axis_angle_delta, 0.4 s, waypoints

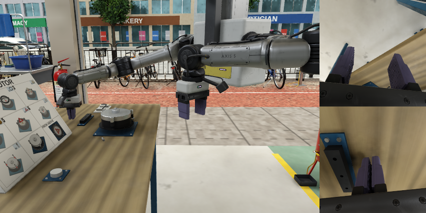R 644 -384 34, 0 -1 -100, 90 -44 0, 3. L 406 235 169, 0 0 -100, 100 9 0, 60. Base. Camera 886 799 399, -52 -81 -27, -84 54 -1

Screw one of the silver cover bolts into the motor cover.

right position: -1.7 4.8 3.8; rotation: -0.29 0.06 0.96 30.3; gripper: 0.0
left position: 0.0 0.0 0.0
base: 0.0 0.0 0.0
